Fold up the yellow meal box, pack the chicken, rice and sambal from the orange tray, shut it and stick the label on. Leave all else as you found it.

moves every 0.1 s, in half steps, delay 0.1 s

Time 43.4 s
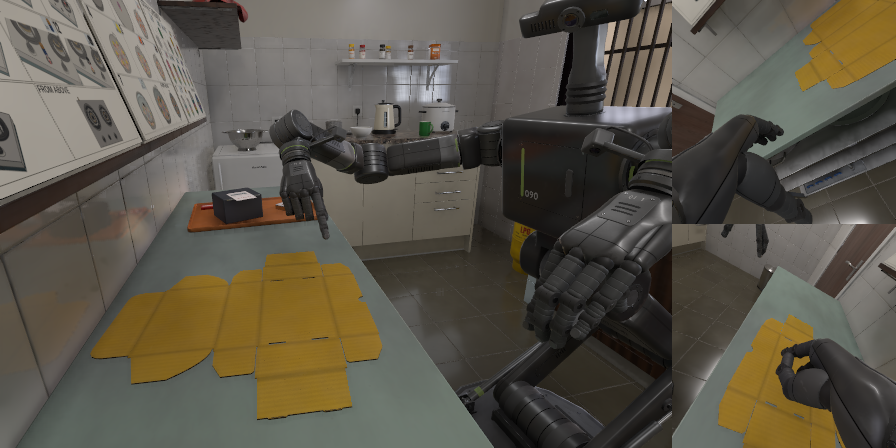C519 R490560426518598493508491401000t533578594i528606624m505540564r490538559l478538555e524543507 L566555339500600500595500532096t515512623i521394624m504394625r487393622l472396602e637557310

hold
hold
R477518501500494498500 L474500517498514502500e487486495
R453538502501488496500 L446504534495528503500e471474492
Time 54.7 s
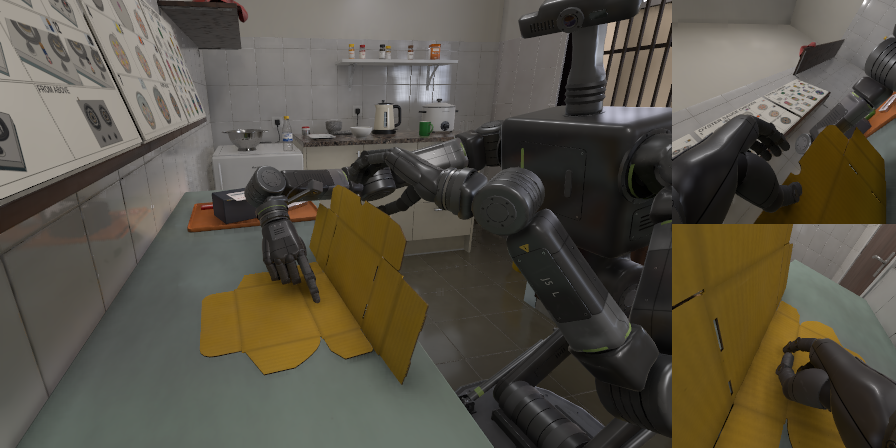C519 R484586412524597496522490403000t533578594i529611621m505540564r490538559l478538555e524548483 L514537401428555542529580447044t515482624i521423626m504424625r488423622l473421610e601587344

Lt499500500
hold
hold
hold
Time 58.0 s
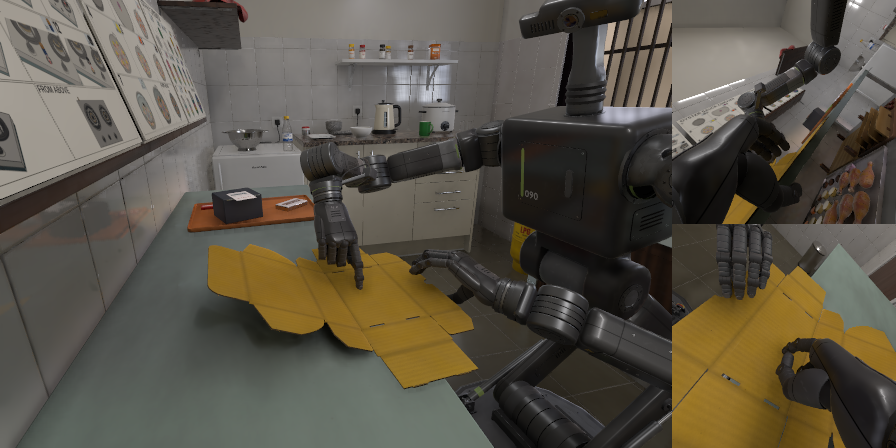C519 R502582423496599513531513406000t533578594i530610621m505540564r490538559l478538555e525550505 L544584411427554542529580447045t515483624i521423626m504424625r488423622l473421610e652597345

Ri499500500
Ri498500500
L500498498
Ri498501500 L504494491500498500500
L506488483
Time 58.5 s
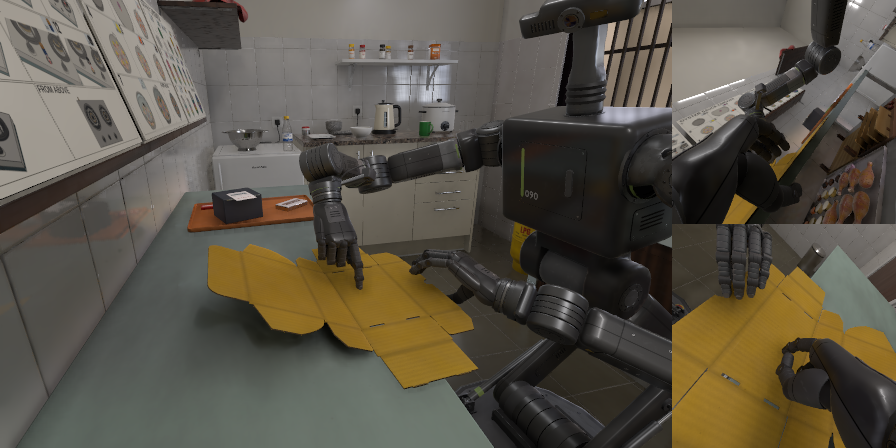C519 R502582423497599512531512406000t533578594i530609621m505540564r490538559l478538555e525550505 L544584411427554542529580447045t515483624i521423626m504424625r488423622l473421610e652597345

Ri498501500 L507474485
L506458493
L498450500
L490448498t500499500
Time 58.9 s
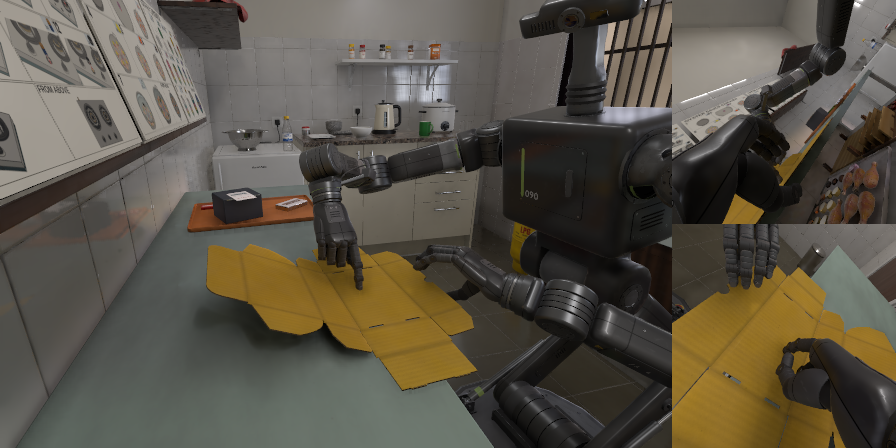C519 R502582422497599512531512406000t533578594i529611621m505540564r490538559l478538555e525550505 L545580408427554542529580448045t515484624i521423626m504424625r488423622l473421610e652596343

Ri499499500 L483450494t500498500
R500508502 L475454491t500497500
Ri499498501 L468462489504502501500e453504502
L460470484508502500500t499495500e453502499
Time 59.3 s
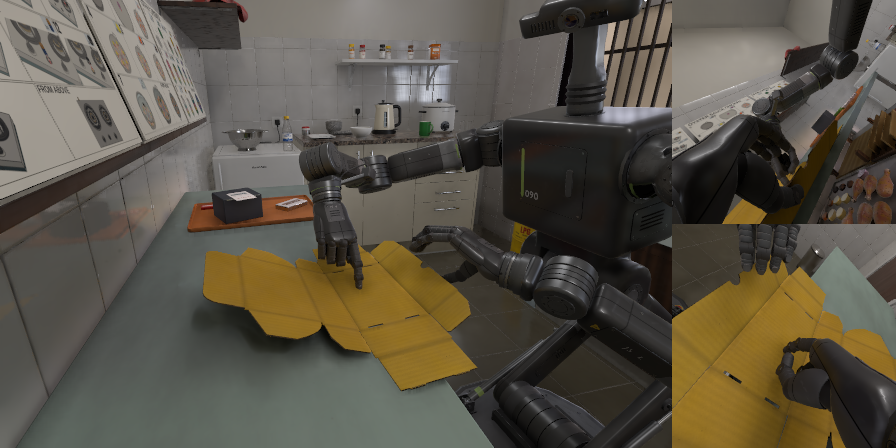C519 R502582422497599511531512406000t533578594i528611620m505540564r490538559l478538555e525550505 L542570407427554542530580448048t516486624i521423626m504424625r488423622l473421610e645598344

Ri499497501 L455480482511502498500t498494500
Ri500497501 L453490482513500498500
Ri501496501 L453500482510500500500t497493500
L457508483508500500500
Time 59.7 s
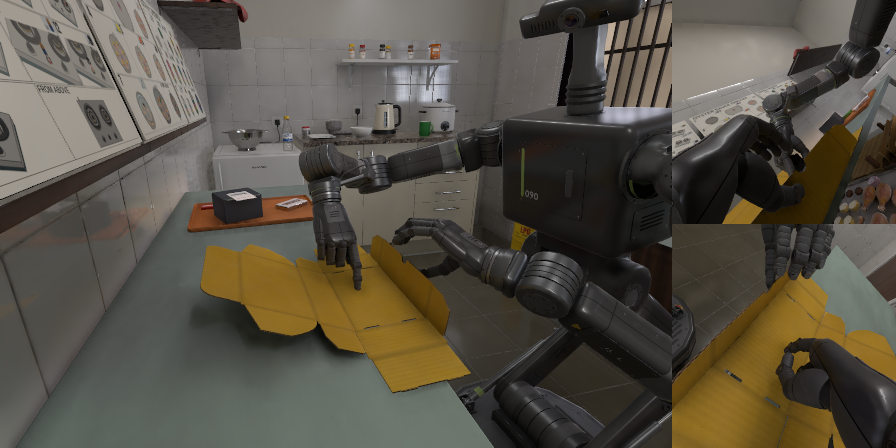C519 R502582422497599512530512405000t533578594i526612620m505540564r490538559l478538555e525550505 L533566404428552546530583453046t517485625i521423626m504424625r488423622l473421610e636598344

Ri502495502 L460514486508500500500t496495499
L470516488508500500500
Ri503494502 L498502498t496500499
Ri503494502 L527486508500500500500
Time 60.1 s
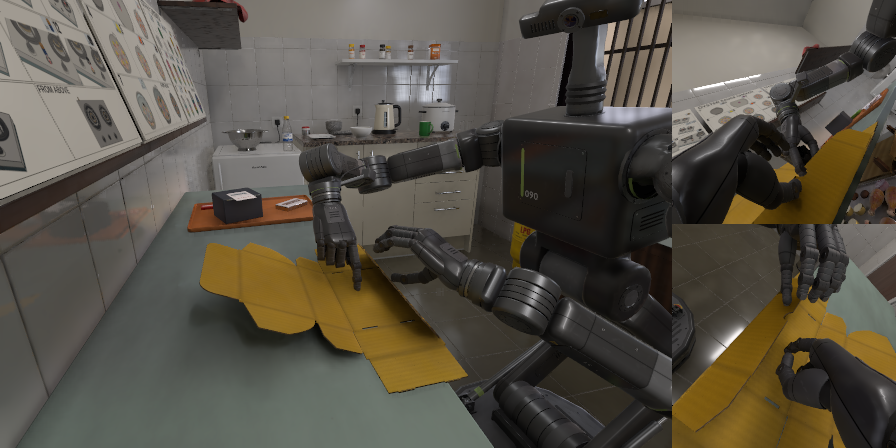C519 R502582422497599512530512405000t533578594i527612621m505540564r490538559l478538555e525550505 L524569401429550550530586458040t516478624i521423626m504424625r488423622l473421610e631598344

Ri503494502 L547476508497502495500t497504500
L557474500494504491500t499505500
Ri503494503 L559476490491508486500t499505500
L563480482489510483500t500504500
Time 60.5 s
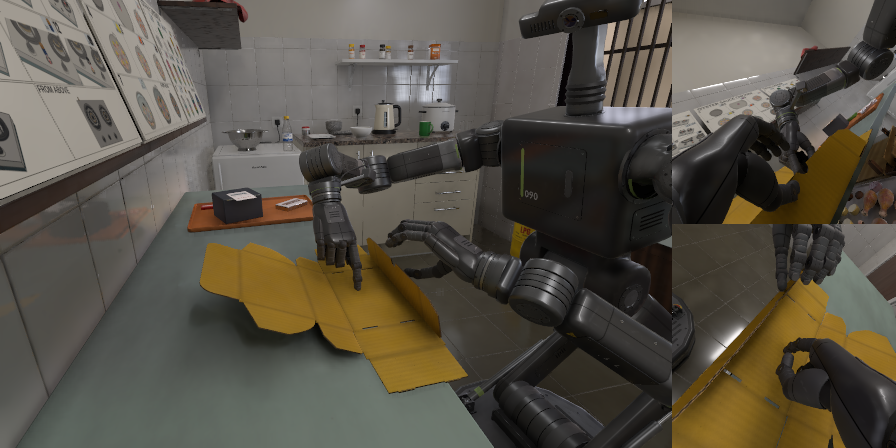C519 R502582422497599512530512405000t533578594i528611621m505540564r490538559l478538555e525550505 L532565401431553550533584457042t513481624i521423626m504424625r488423622l473421610e636596341

Ri503494502 L562480478488512481500t501502501
Ri503496501 L563484474486510481500t502500501
L557500461485506483500
Ri501495502 L550520445483502484500e563450462
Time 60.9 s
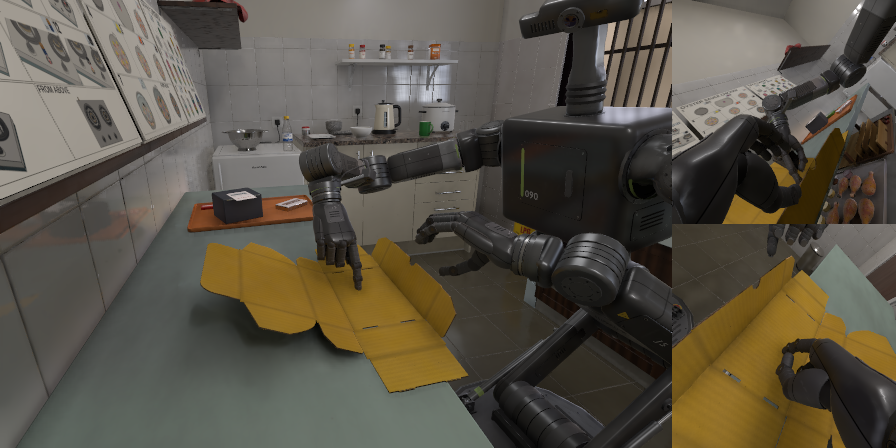C519 R502582422497599512530512405000t533578594i530610622m505540564r490538559l478538555e525550505 L545562396442565549540575447046t514484624i521423626m504424625r488423622l473421610e642586329

L548530436482498486500
L546532436480498486500
Ri501496501 L546532436480498486500
L544532436480498486500
